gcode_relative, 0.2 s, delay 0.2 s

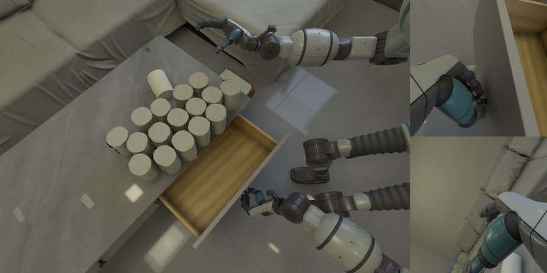R 582 -513 715, 88 44 17, 44 -90 7, 119, tips 21 -14 152, 30 130 154, 6 130 155. L 437 32 310, 22 -68 -70, -54 -68 50, 19, tips 22 -40 151, 30 -81 154, 6 -79 153. Camera 604 155 1317, 2 -39 -92, -100 4 -4

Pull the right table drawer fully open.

T1 G91 G1 X0.0 Y-0.1 Z0.0
T2 G91 G1 X-0.4 Y0.9 Z-0.7 A0.0 B0.0 C0.0 S4.3
